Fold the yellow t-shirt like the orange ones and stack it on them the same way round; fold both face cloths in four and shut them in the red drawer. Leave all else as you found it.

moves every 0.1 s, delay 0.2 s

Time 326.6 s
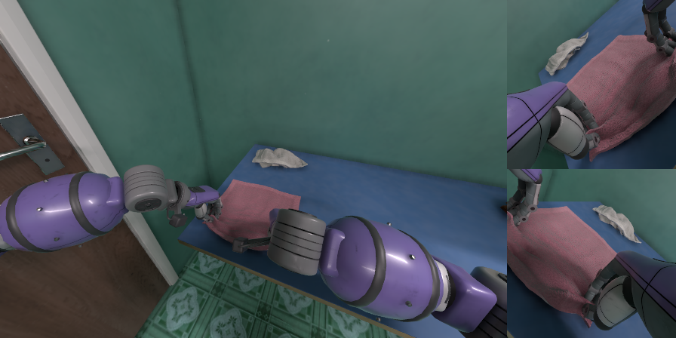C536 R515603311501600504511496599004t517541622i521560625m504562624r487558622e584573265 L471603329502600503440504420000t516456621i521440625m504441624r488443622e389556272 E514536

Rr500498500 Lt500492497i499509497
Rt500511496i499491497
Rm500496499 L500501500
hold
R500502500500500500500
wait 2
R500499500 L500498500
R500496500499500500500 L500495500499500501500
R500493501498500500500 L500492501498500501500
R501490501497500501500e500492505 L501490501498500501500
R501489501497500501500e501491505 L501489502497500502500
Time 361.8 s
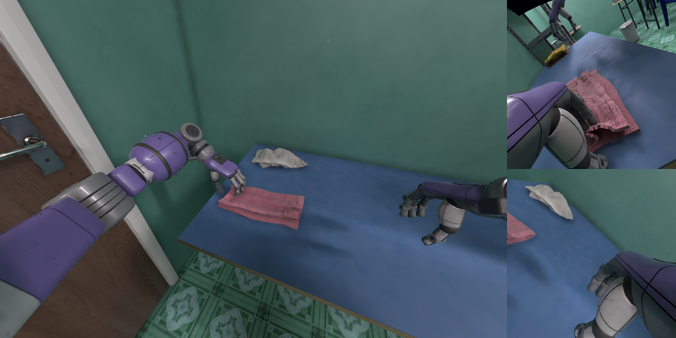C536 R586576303500600500512500599049t515514625i521579625m504579625r487580622e624537215 L482603356518598493408519534036t515479624i521429625m504427625r488430622e430560303 E514536

L502504499498500494500t501490498i500507499m500505499r500503500
L502503499498500494500t500493499i500507499m500505500r500504500
L501503499497500493500t500494499i500506499
L501502499497500492500t500495499i500506499m500504500r500504500
L501502499496500490500t500495499i500506499m500504500r500504500
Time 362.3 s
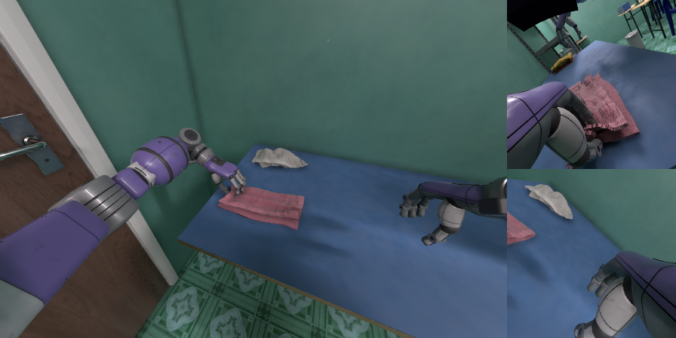C536 R586576303500600500512500599049t515514625i521579625m504579625r487580622e623537215 L483604355528595489411530533012t516463621i521437624m504435624r488435622e431562302 E514536

L501502500496500490500t500495499i500506499m500504500r500504500
L501502500497500493500t500495499i500506499
Lt500495499i500507498m500504499r500503500
Lt500494499
Li499508498m500504499r500502500
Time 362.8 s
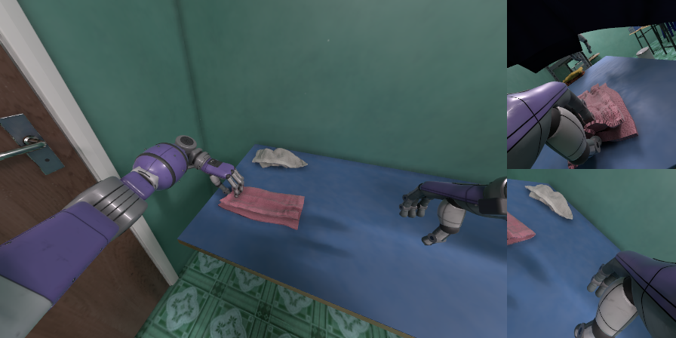C536 R586576303500600500512500599049t515514625i521579625m504579625r487580622e624537215 L484604355540590484415543531008t517461621i521439624m504438624r488440622e435563303 E514536

hold
L501502499499501498500t500493498m501504499r500502500
L501503499499501496500i500509498m501504499
L502503500499500497500m501505499r500502500
hold
Lt500492497i499509497r500502500
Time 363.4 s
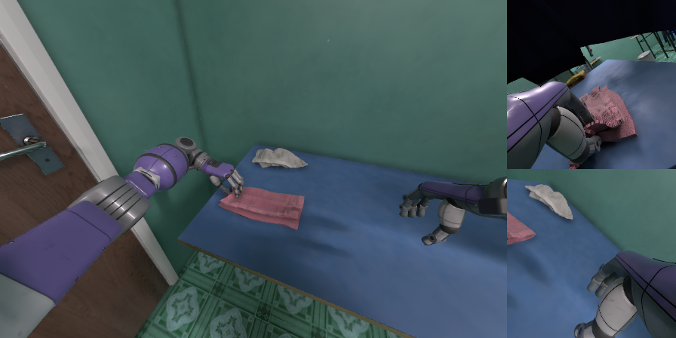C536 R586576303500600500512500599049t515514625i521579625m504579625r487580622e624537215 L484604355544588483417547531006t517460621i521440625m504439625r488443622e436563303 E514536

Li499509497m500505498
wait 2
L501500499501500502500
L501496499501500504500
L502492500502500506500t500491497m500505498
L502488500503500507500i500509497
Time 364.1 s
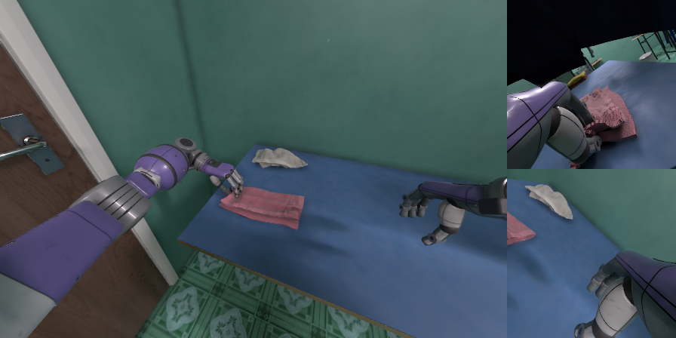C536 R586576303500600500512500599049t515514625i521579625m504579625r487580622e624537215 L484603354541590483416544531006t517461622i521440625m504440625r488445622e435563303 E514536

L503487499504500508500
L503487499504500510500t500490497i499509497e488491500
L504487498504500510500e491490501
L504487498504500510500i499509497m500505498r500501500e494491501
L504490498503500508500t500489496
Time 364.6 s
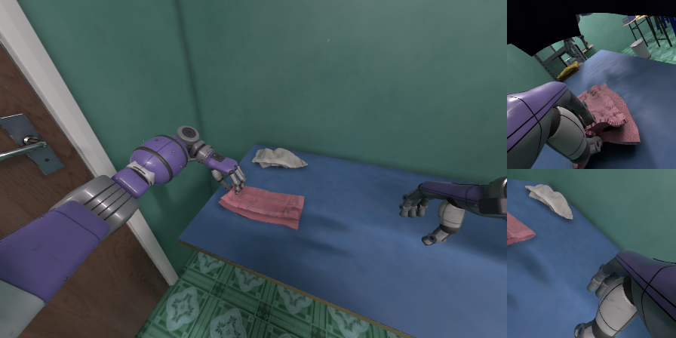C536 R586576303500600500512500599049t515514625i521579625m504579625r487580622e624537215 L485597354528596489411530534006t517462622i521441625m504441625r488445622e429560302 E514536

L503493499502500507500
Li500509497
L501498500501500501500
hold
Lt500488496
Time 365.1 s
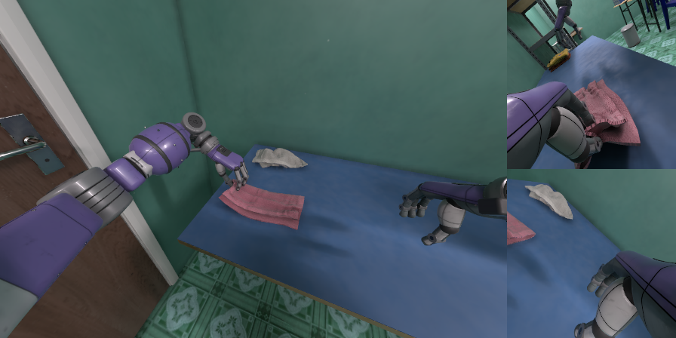C536 R586577303500600500512500599049t515514625i521579625m504579625r487580622e623537215 L486594354516598494408517535005t517462623i521442625m503441625r488446622e428557303 E514536

hold
L501498499500500501500
L502494499501500504500i499509497m501505499r500501500
L505490498503500507500
L507487497504500509500
L510485496504500511500i500509497
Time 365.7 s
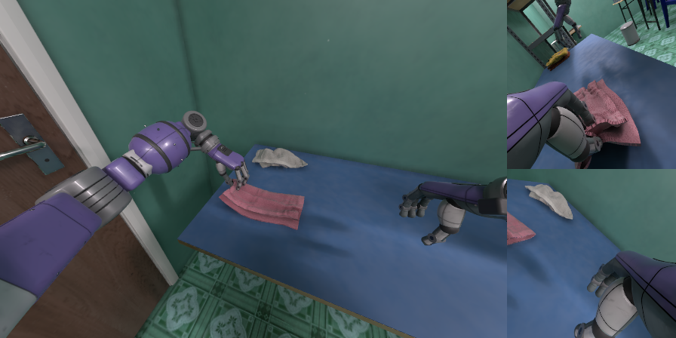C536 R586577303500600500512500599049t515514625i521579625m504579625r487580622e624537215 L487591354511599496407512535005t517462623i521442625m504442625r488447622e428556303 E514536

L512484496505500513500t500487495m500505498
L514484495505500513500i499509497r500501500
L514485494505500513500i499509497
L516486494505500512500
L517486494505500512500
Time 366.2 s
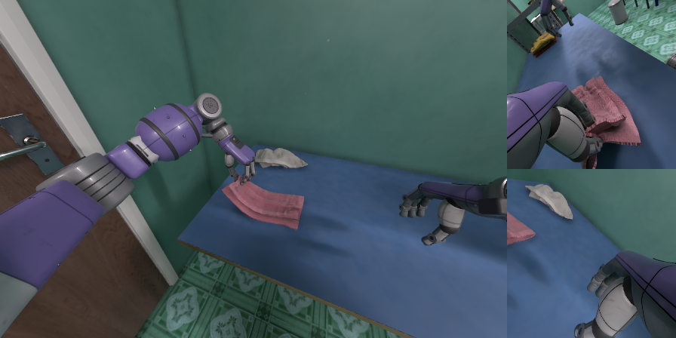C536 R586577303500600500512500599049t515514625i521579625m504579625r487580622e624537215 L492583351488599505407487535004t516463623i521443625m504443625r488448622e432549306 E514536

L519488493505500512500t501486495
L519492493504500512500
L520495493504500512500i499509497e522487505
L521498493505500512500e523488504
L520499492505500511500t501485495e523491503
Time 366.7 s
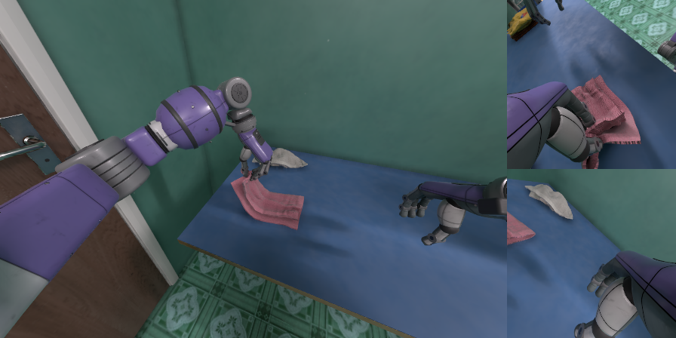C536 R586576303500600500512500599049t515514625i521579625m504579625r487580622e624537215 L502578348467593513412464532004t516463624i521444625m504444624r488448622e443543309 E514536

L521499492504501510500m500504499r500501500e526492502
L521501492504500510500
L521501492504500510500t501484494
L519504493504500510500i500509497
L519507494504500509500
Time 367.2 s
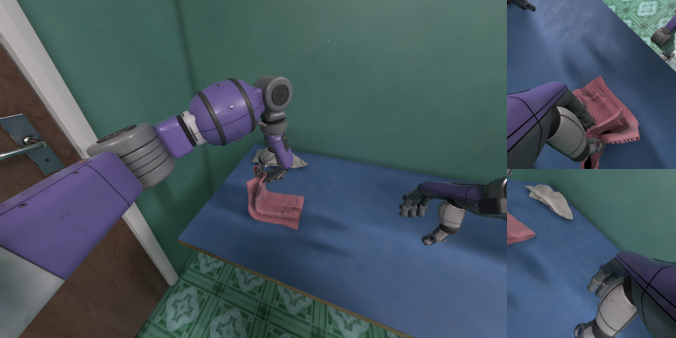C536 R586577303500600500512500599049t515514625i521579625m504579625r487580622e623537215 L512578344449584520422445529004t516464624i520445625m503445624r488449622e457539310 E514536

L518509494503500508500
L515509494503500507500t501483494m501504499r500501500
L511508495502500505500
L507506497501501503500
L504504499501501502500
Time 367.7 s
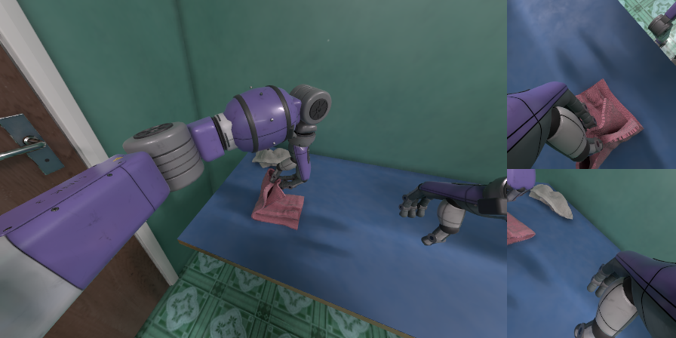C536 R586577303500600500512500599049t515514625i521579625m504579625r487580622e623537215 L520581341438574524430433525003t516464624i521445625m504446625r488449622e469538308 E514536

hold
Li499509497
hold
Lm500504498
Lt501482494
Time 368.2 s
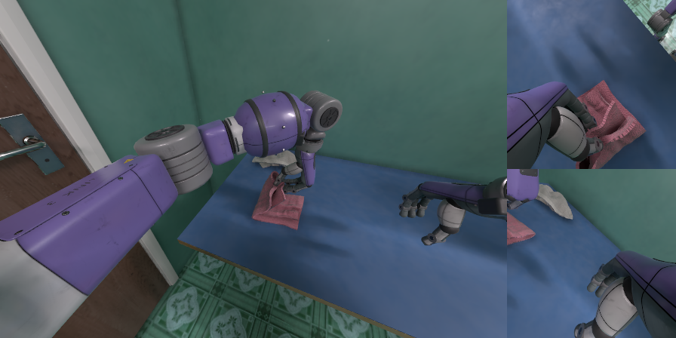C536 R586577303500600500512500599049t515514625i521579625m504579625r487580622e624537215 L521582341437573526431432525003t516464624i521446625m504446625r488450622e470539308 E514536

hold
Lr500501500
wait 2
L502501499500499501500
L505503499
L507505498501500502500
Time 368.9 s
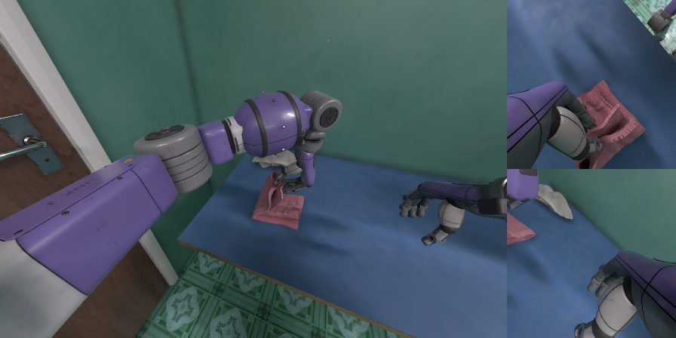C536 R586577303500600500512500599049t515514625i521579625m504579625r487580622e624537215 L521582341436573525432432525003t516464625i520445625m504446625r488451622e471539308 E514536

L509507497501501502500
L511510496501500503500
L511512496501500503500
L511512497501500503500
L510512497501500502500
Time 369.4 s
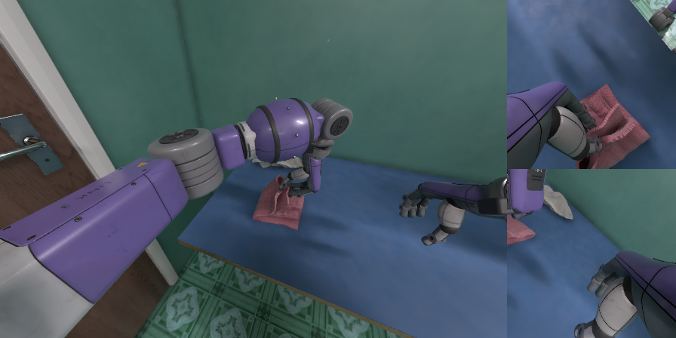C536 R586577303500600500512500599049t515514625i521579625m504579625r487580622e623537215 L526587339433569526435428524003t516464625i520445625m504446625r488451622e477540306 E514536

L509514497501500502500e512499496
L508514498e511496497
L507512499
L506511499
L504509499
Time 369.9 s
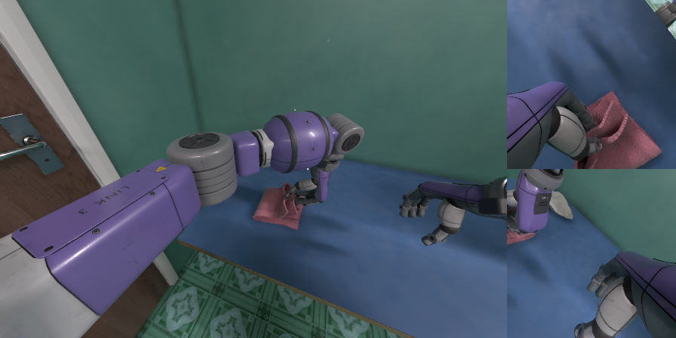C536 R586576303500600500512500599049t515514625i521579625m504579625r487580622e623537215 L530594338431567527437426523003t516464625i520446625m504446624r488451622e483540304 E514536

L503506499
L501503499500500501500
L500501500
hold
hold
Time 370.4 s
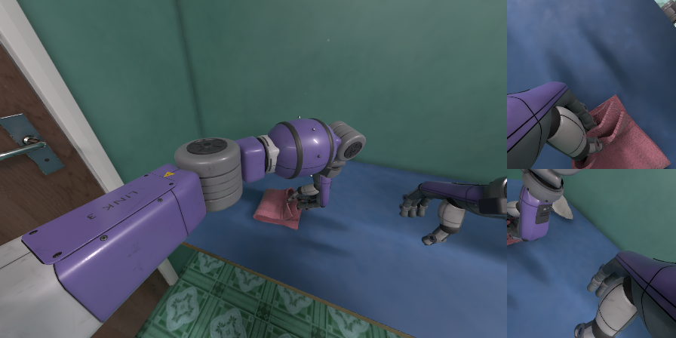C536 R586576303500600500512500599049t515514625i521579625m504579625r487580622e623537215 L531596338431567527437426523003t516464625i520446625m504446624r488451622e485542303 E514536

L501500499
L502500499500500499500
L503501499
L502501499500500499500
L503501499499500498500
L503500499
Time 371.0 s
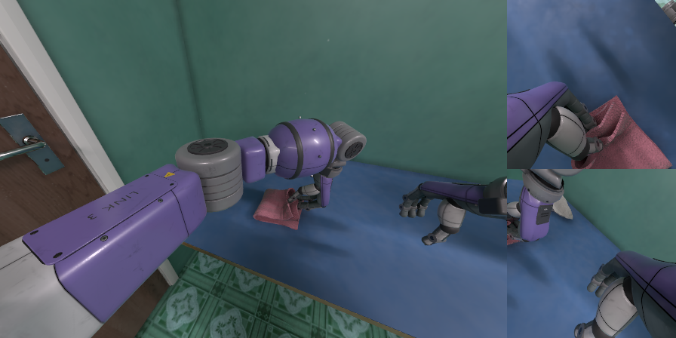C536 R586576303500600500512500599049t515514625i521579625m504579625r487580622e624537215 L532596337431568527436426523003t516464625i520446625m504446624r488451622e485542303 E514536

L502500499
L502500499500500499500
L501500500500500498500t500486495i500507497m500503499r500498500
L500499500499500497500t500495498i500500499m500498500r500493500
L501498500498500496500t499501500i501496501m500495501r500492500
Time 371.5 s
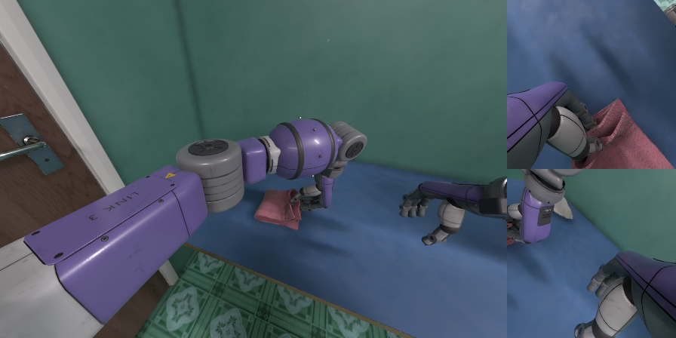C536 R586576303500600500512500599049t515514625i521579625m504579625r487580622e623537215 L534597337433570526434429524003t516464625i520445625m504446625r488450622e485542303 E514536

L501498500498500494500r500492500
L502499499497501493500t499505500i500494500m500493500r500492500
L502499499497500492500t499503500i500497500m500497500r500497500
L503499499496500490500t500506500i500494500m500495500r500495500
L503500499495500489500t500502500i500498500m500499500r500498500
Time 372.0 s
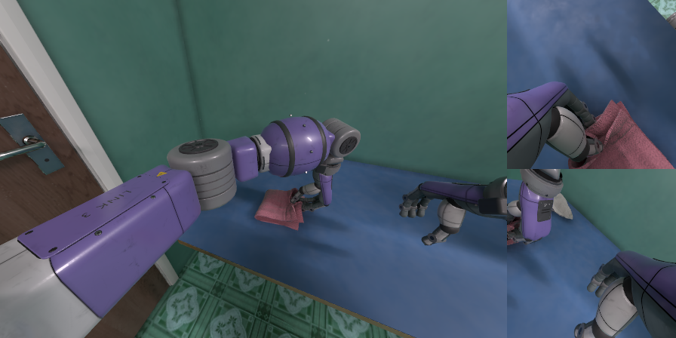C536 R586576303500600500512500599049t515514625i521579625m504579625r487580622e624537215 L535596337442578523427437527015t515468625i521438626m504438625r488439622e480543305 E514536

L503501498495500487500t500503500i500497500m500497500r500496500
L504501498495500486500
L505502498494500486500t500502500i500498500m500498500r500497500
L506503498494500486500
L508504497495500486500t500502500i500499500m500499500
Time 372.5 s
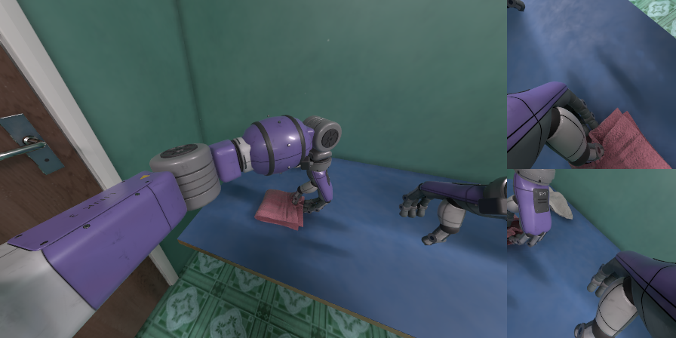C536 R586576303500600500512500599049t515514625i521579625m504579625r487580622e624537215 L537597335460590516416457532022t515471625i521435626m504435625r488434622e471548307 E514536

L510504496495500487500i500499500m500498500r500499500e490509500
L511504495495500488500
L512503495495500488500t501502500i500498500m500498500r500498500
L512499495496500491500
L512494496498500494500t500502500i500498500m500499500r500498500
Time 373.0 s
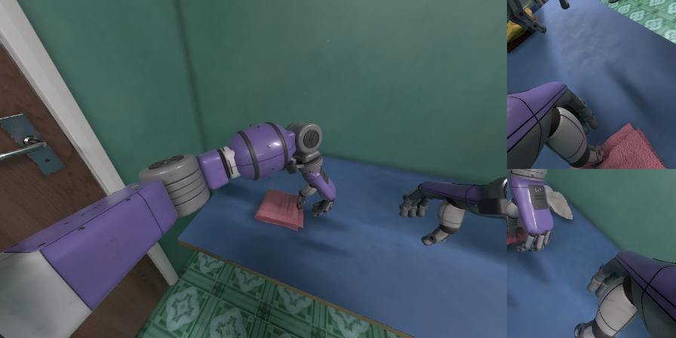C536 R586577303500600500512500599049t515514625i521579625m504579625r487580622e623537215 L543599333483598507408481535026t514473625i521433626m504432625r488432622e466554307 E514536

L510490496498500495500m500499500
L507488497498499495500t500502500i500498500m500498500r500498500
L503488499499496497500
L500489501500494498500t500502500
L499489502500493498500
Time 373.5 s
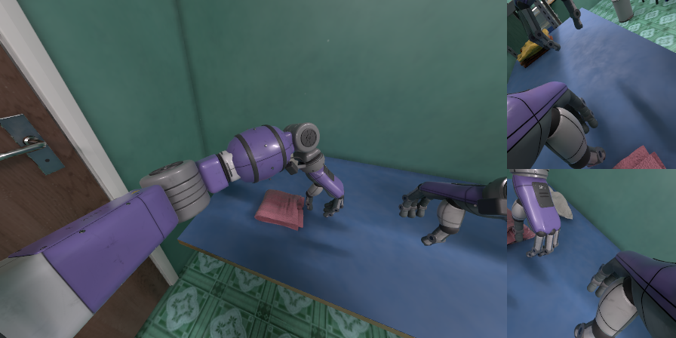C536 R586577303500600500512500599049t515514625i521579625m504579625r487580622e623537215 L549595331494600502406493534031t515476624i521430626m504430625r488430622e466554307 E514536

L499489503499493499500t500502500i500499500m500499500r500499500
L498488504499493499500t500501500
L497488505500493499500t500501500i500498500m500498500r500498500
L496488506500493498500t500501500
L495488507500493498500t500502500i500498500m500498500r500498500
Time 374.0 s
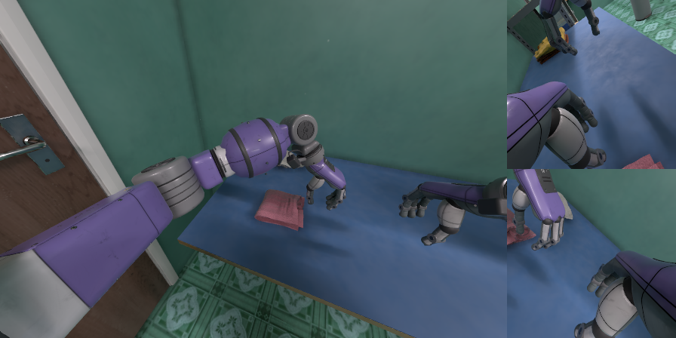C536 R586577303500600500512500599049t515514625i521579625m504579625r487580622e623537215 L548588333496600501402496520035t515478624i521428626m504428625r488428622e463553307 E514536

L493488508500493499500
L491488509500493499500
L490488510499493498500
L490489509499494498500t500501500i500499500m500499500r500499500
L492492507500496499500
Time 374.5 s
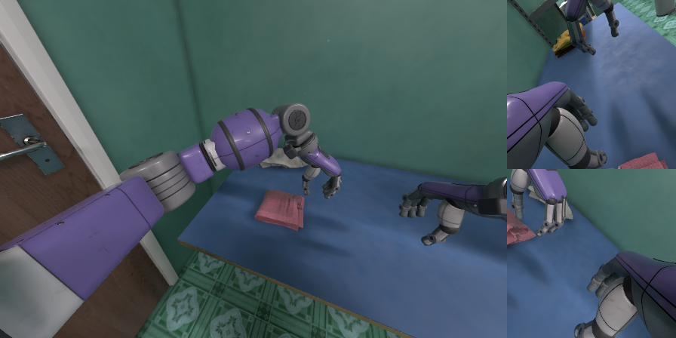C536 R586577303500600500512500599049t515514625i521579625m504579625r487580622e623537215 L545582337499600501400499508038t515480624i521427626m504427625r488426622e458551308 E514536

L493495506500497500500
hold
L499499501
hold
hold
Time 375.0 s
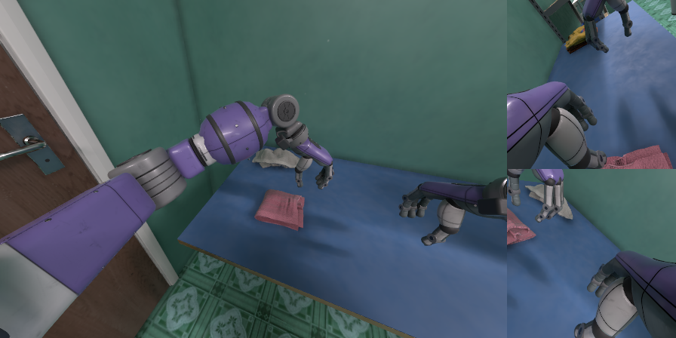C536 R586577303500600500512500599049t515514625i521579625m504579625r487580622e624537215 L541579340500600500400500503040t515480624i521426626m503426625r488425622e455550309 E514536

B501500500
B510500500
B524500500
B536500500
B538500501
B529500501
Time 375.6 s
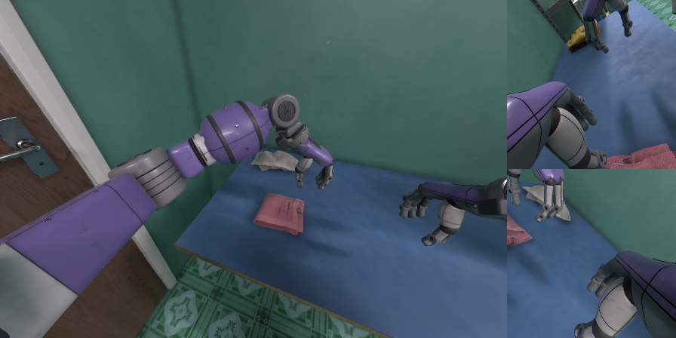C536 R586577303500600500512500599049t515514625i521579625m504579625r487580622e623537213 L541579340500600500400500503040t515480624i521426626m503426625r488425622e455550306 E514536

B513500500
hold
hold
hold
hold
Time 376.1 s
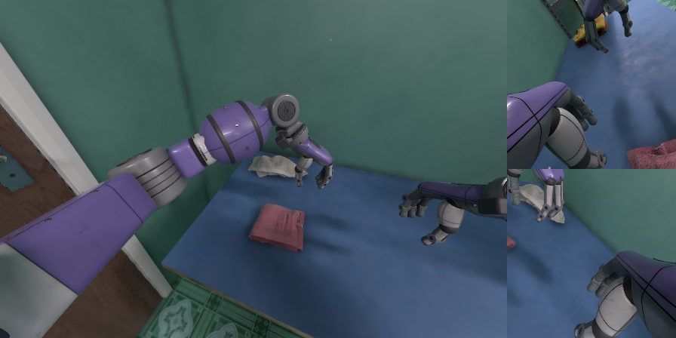C536 R586577304500600500512500599049t515514625i521579625m504579625r487580622e624537216 L541579340500600500400500503040t515480624i521426626m503426625r488425622e456550309 E514536

hold
hold
R497500505501500500500r500499500 L496500503500498499500
R494500511502499500500t500501500r500498500 L492500507500495499500
R490500518503499500500i500499500m500499500 L486500513501492498500
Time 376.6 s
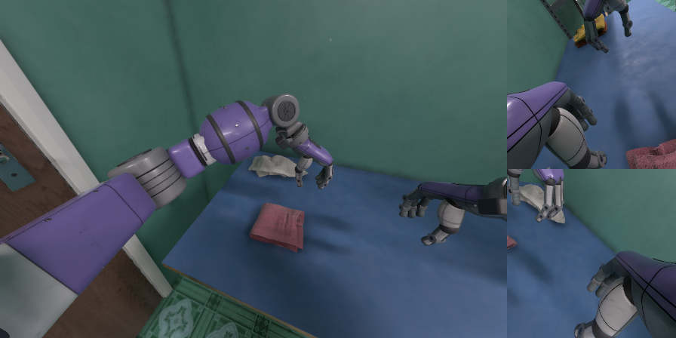C536 R585577305499600501512499599049t515514625i521579625m504579625r487580622e623537216 L540579341501600500400501501040t515480624i521426626m503426625r488425622e455550309 E514536

R487501524504498499500t500502500i500498500m500498500r500498500 L482500516501490498500
R484501529506498499500t500505500i500497500 L479501520501488497500
R482502533507498499500t500502500i500498500m500498500r500498500 L477500522501487497500
R481502535507498500500t500504500i500497500m500498500r500499500 L476500523501486497500
R481502535506498500500t500501500i500499500m500498500r500498500 L477501523501486496500
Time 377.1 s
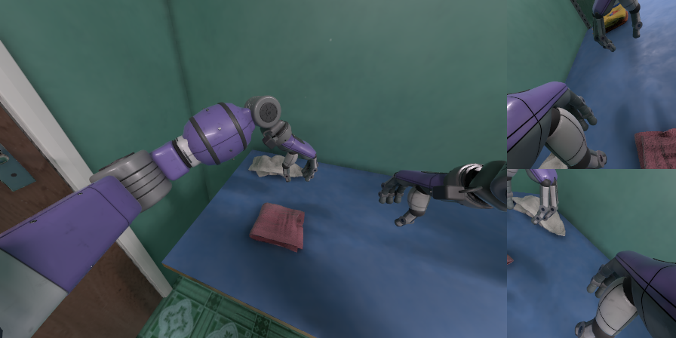C536 R579577318500600509509491599043t515518625i521576626m504577625r487578622e621540228 L531579349504600502402505482040t515480624i521426626m503426625r488425622e445552308 E514536

R482503534507497499500t500500499 L478501523502486496500
R482504534507497499500t500500499i500499500r500498500e489505525 L478501524502486497500
R482504534507498499500t499500500m500499500 L478501524501485497500
R483503534507498499500t500501501 L479502523501486496500
R483505534507497500500t500503500i500497500m500499500 L479502523502486496500
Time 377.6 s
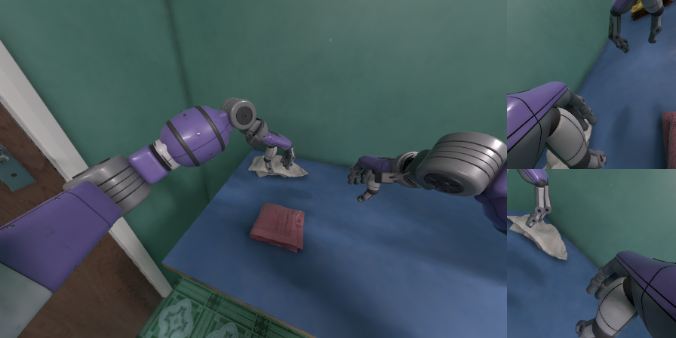C536 R569579337501598520504480598040t515519624i521574626m504575625r487575622e615543244 L520580362510599506410511458040t515480624i521426626m503426625r488425622e437554306 E514536

R483506534507497500500t500501500i500499500m500499500r500499500 L480502523502486497500e488499497
R484507534507496500500 L481503523502485497500
R484509534507496501500m500499500 L482504523502485497500i500501500r500501500
R485510534507497501500 L483507523503486497500
R485512533507497500500i500499500r500499500e481509519 L484510523504487496500m501501500
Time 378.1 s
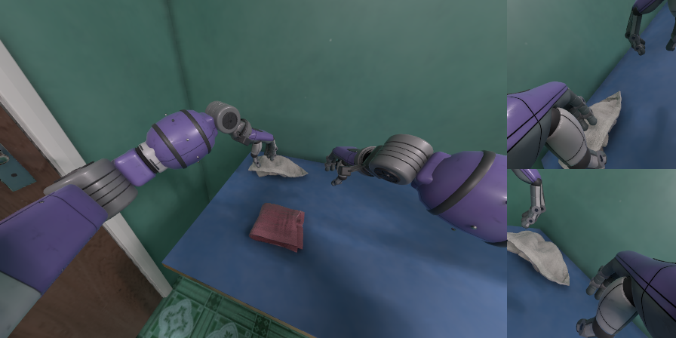C536 R559583358499594533498467594038t515520624i521573626m504574625r488574622e606549256 L509581376514598513428519434040t515480624i521426626m503426625r488425622e431554305 E514536

R485513533507496500500t500501500m500499500 L483514523505486496500
R485513534507496500500m500500501 L484517522504486497500
R487512530506497500500m500499500 L487517520504488498500
R489512527506497500500 L489516518503489498500t500499500
R492509520505498501500 L492511514503492498500
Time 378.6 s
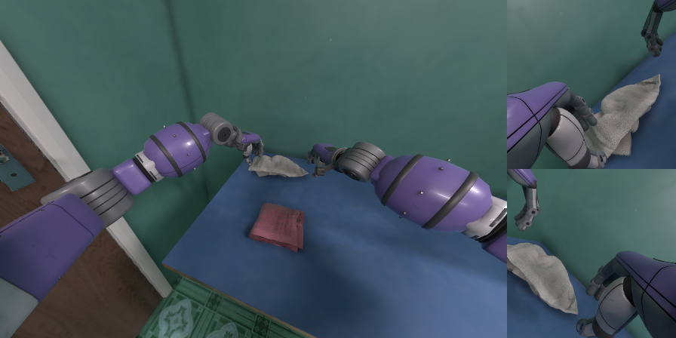C536 R551589375496590543492457590036t515521624i521572625m504573626r488573622e594554266 L501589388515596523446528420039t515480624i521427626m504427625r488426622e430559303 E514536

R494506514503499501500 L494509509502494498500
R497503506502499500500 L498504504
hold
hold
L500500500
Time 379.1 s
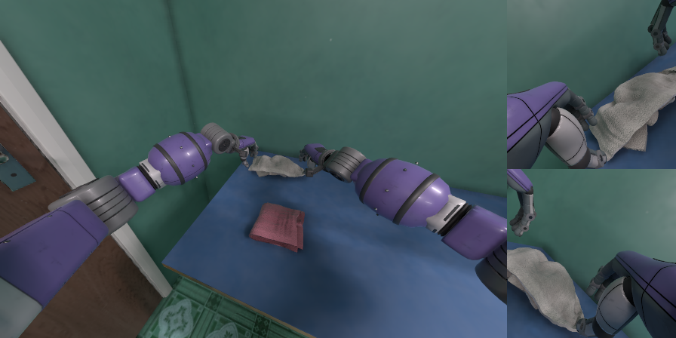C536 R549591380495588547490453588036t515521624i521572625m504572625r488573622e589557269 L499592391516595527453531417038t515480624i521427626m504427625r488426622e431561302 E514536

hold
R500502501 L500503501
R500505501 L500506501
R500509502 L501509501
R500511502 L501510501
R500512502 L501512502
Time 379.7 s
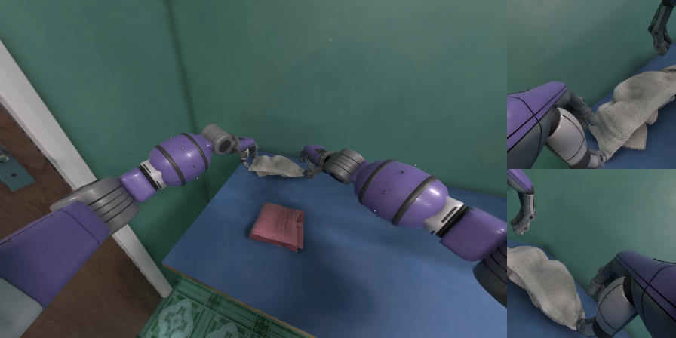C536 R549594381495588547490453588036t515521624i521572625m504572625r488573622e588558269 L499595392516595527453531418038t515480624i521427626m504427625r488426622e431562302 E514536

R500511503 L500512502
R499511503 L500511502
R499511503 L501510502
R500509502 L501510502
R501507502 L501507502
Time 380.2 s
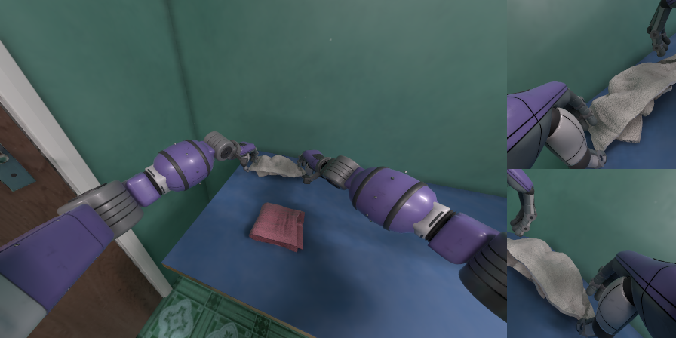C536 R549599382495588547490453588036t515521624i521572625m504572625r488573622e585561270 L499600393516595527453531417038t515480624i521427626m504427625r488426622e433564302 E514536

R500504501 L500504501
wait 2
Rt500499500
Ri500499500r500498500 Li500502500r500502500
R500502501t501504500i500497500m500499500 L501501501501500500500t501495499i500504499m500502499
R500502502t501509499i500494499m500497500r500497500 L502502502502500499500t501491498i500506498m500503499r500503500
R500502503t501513497i500493498m500496499 L502502502502500499500t501487497i499508498m500504499
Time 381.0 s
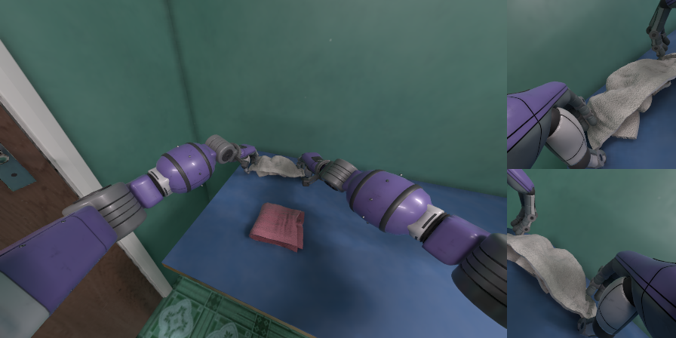C536 R549601383495588547490453588033t515523624i521571625m504572625r488572622e584561271 L499602393516595527453531418035t515478624i521429626m504427625r488427622e434565302 E514536

R500501503501500500500t500508498i500495499m500496499r500494500 L502500502502500499500t500493499i500504500r500503500
R500500502t500507498i500495499m500496499r500494500 L502499501502500499500t500494499i500504500m500503500r500505500
R501501502501501500500t499493503i500503502m500500501r500498500 L501500501503500498500t500499500i500502500r500506500
R500501502t500493502i500503501r500497500 L501501502t499506502i500498501m500502501r500501500
R500502502501500500500t500500501i500499500m500499500r500497500 L501501502502500499500t500504502i500499501m500499501r500503500
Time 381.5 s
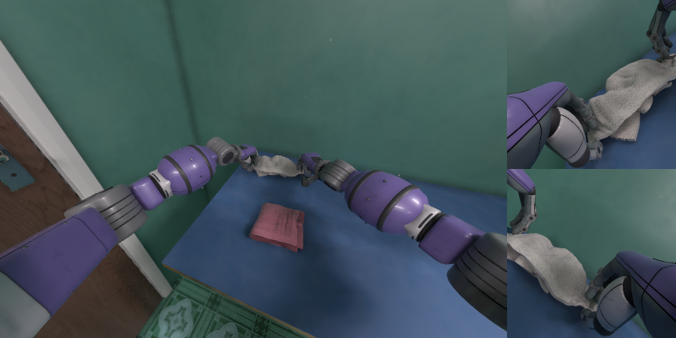C536 R549602384495588547490452587014t516535622i521563624m504567624r488565622e583562271 L500602394517594530453535419018t516466622i521436624m504432624r488432622e434566301 E514536

R500501502t500498501i500499500m500500501r500499500 L501501501502500499500t500505502i500499501m500501501r500500499
R500502502t500502500i500498500m500499500r500498500 L501502501502500499500t500500501m500501500r500504500
R500502503t501506498i500496499m500497499r500498500 L501502502502500499500t501494499i500504499m500503499r500504500
R500503503501500500500t501507498i500495499r500497500 L501503502502500499500t501488497i500507498m500505499r500504500
R500502503t501509498i500494499m500497499 L502503502502500499500t501488497i500508498m500505499r500503500
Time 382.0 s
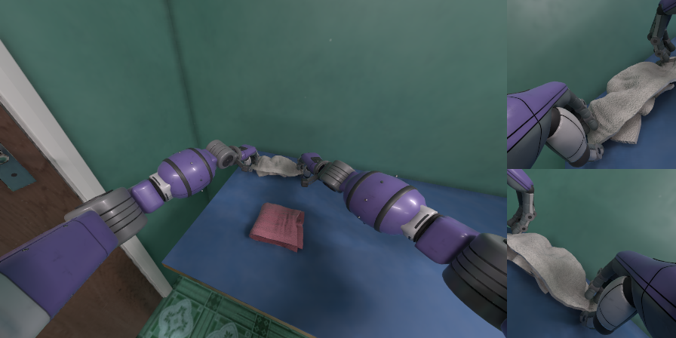C536 R549602385495587548490451587018t515532623i521564625m504567625r488563622e582562272 L501602395519592534454539420021t515470624i521435625m505433625r488436622e434568301 E514536

R500502501t500503500i500498500 L501502501502500499500
R500501501t499493502i500502501m500500501 L501502501502500498500t500495498i500504499m500503499r500502500e499501499
R501502502501500500500t499493503i500502501m500497501 L501502501502500498500r500503500e499501499
Ri500501501 Lt500496499i500504499m500502500e500501500
Rt499500501i500499500m500500499r500498500
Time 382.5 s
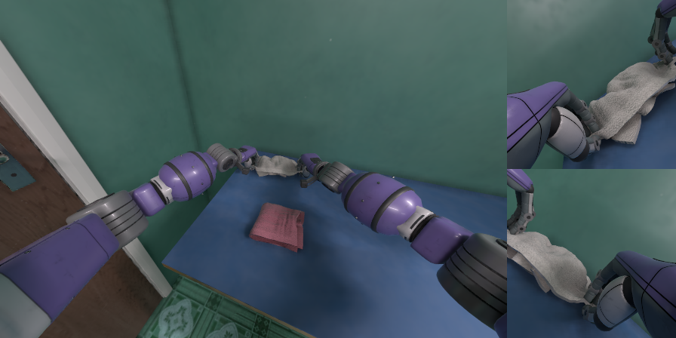C536 R549603386495587550490450586010t516537623i521560625m504563625r488560622e581563272 L502604396522590538455543422003t516459621i521442624m505440624r488441622e434569300 E514536

Rt500506498i500495499m500499499r500496500
R500503500t499495501i500500501m500499500r500501500 Lt500495499i499505499m500502500r500501500
Rt499493502i500501501 Lt500496499
Rt499490503m500499501 Lr500502500
Rt499490503 Lt500499500i500504499
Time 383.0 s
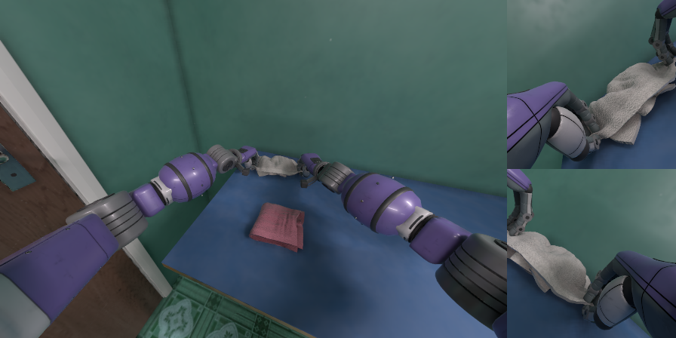C536 R549603386495586550490450586005t516539623i521559626m504561625r488559622e581563272 L502604396522590538455544422001t516458622i521442624m505441624r488443622e434569300 E514536

R500502500499500500500t499488502i500502499m500501500r500501500 Lt500496499i500505499
Rt499487502 Lt501494498i500506498m500501500r500501500
R500502499498501500500t499485502i500504500m500503500r500503500e501494502 Lt501493498i500507498m500502500r500501500
R501501498496501500500t499484502m500503500r500503500e501492504
R501500498495501500500t499481501i500504500m500504500r500505500e501491503 Lt500492498r500501500
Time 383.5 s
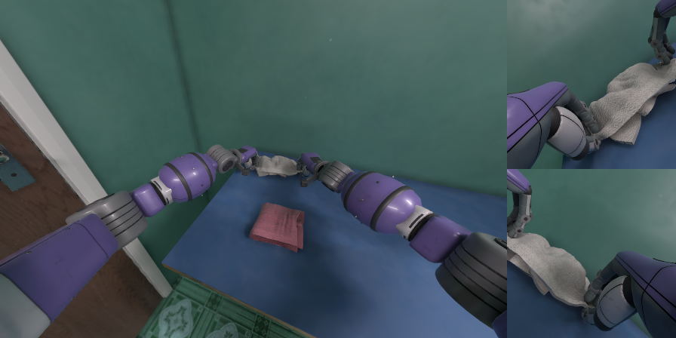C536 R549603386495587550490450586010t515536623i521561625m504561625r488562622e581562272 L502603396522590538455544422001t516459622i521443625m505443624r488445622e434569300 E514536

R501500499495502499500t500482501i500504500m500504500r500504500 Lt500492497i499508497m500502499r500501500
R501499500494503499500t500483501m500504500r500504500 Lt500492497r500502500
R500498500493503500500t500483500i500505500m500505500r500505500 Lt500492497
R500497501493504500500t500484500i500505500m500505500r500505500
R500496501493507500500t500486500i500506500m500506500r500506500
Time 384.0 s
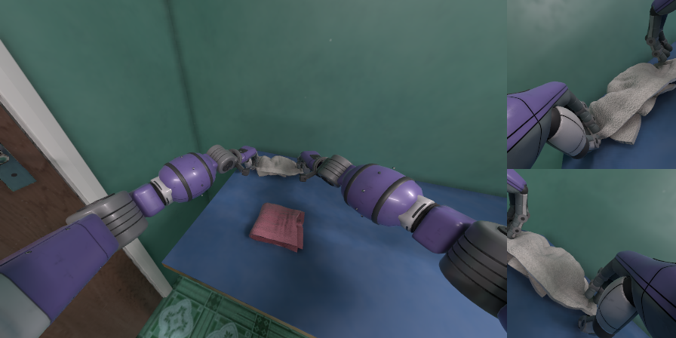C536 R549601386497591542494458591030t515522624i521567625m504568625r488568622e580557275 L502604396522590538455544422000t516458623i521443625m505444624r488447622e434569300 E514536

R500495502492508500500t500489500i500506500m500506500r500506500
R499494504491508500500t500497500i500506500m500505500r500505500
R500493505491508500500t500504500i500507500m500507500r500507500
R500493505492509501500t500507500m500505500
R500493505492509500500t500503500i500505500m500506500r500506500
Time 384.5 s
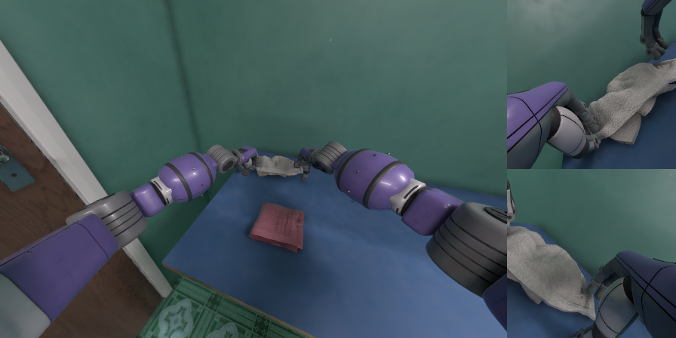C536 R549599386501596527507473596055t515507624i521578625m504578625r487578622e573552279 L502604396522590538455544422000t516458623i521443625m505444624r488448622e434569300 E514536

R500494504493507500500
R500494504494506500500t500498500i500503500m500503500r500503500
R501496503496505500500i500502500
R499497502497503500500
R500499501
